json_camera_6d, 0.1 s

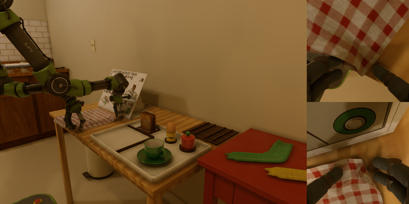R -214 87 1277, 2 96 27, 49 23 -84, 42, tips 0 -30 145, 12 29 146, -12 29 146. L -415 136 1115, 1 96 26, 92 9 -37, 42, tips 0 30 146, 12 -29 147, -12 -29 147. Base. Camera 1201, -2 -96 -27
{"right": {"position": [-0.214, 0.087, 1.277], "rotation": [0.873, -0.149, 0.465, 0.488, 0.227, -0.843], "gripper": 0.042, "thumb": [0.000, -0.030, 0.145], "index": [0.012, 0.029, 0.146], "middle": [-0.012, 0.029, 0.146]}, "left": {"position": [-0.415, 0.136, 1.115], "rotation": [0.385, -0.249, 0.889, 0.923, 0.091, -0.374], "gripper": 0.042, "thumb": [0.000, 0.030, 0.146], "index": [0.012, -0.029, 0.147], "middle": [-0.012, -0.029, 0.147]}, "base": [0.000, 0.000, 0.000]}

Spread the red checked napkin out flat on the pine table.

{"right": {"position": [-0.197, 0.090, 1.262], "rotation": [0.877, -0.141, 0.460, 0.481, 0.222, -0.848], "gripper": 0.042, "thumb": [0.000, -0.031, 0.145], "index": [0.012, 0.029, 0.146], "middle": [-0.012, 0.030, 0.146]}, "left": {"position": [-0.411, 0.132, 1.100], "rotation": [0.456, -0.234, 0.858, 0.890, 0.101, -0.446], "gripper": 0.043, "thumb": [0.000, 0.031, 0.146], "index": [0.012, -0.029, 0.147], "middle": [-0.012, -0.029, 0.147]}, "base": [0.000, 0.000, 0.000]}
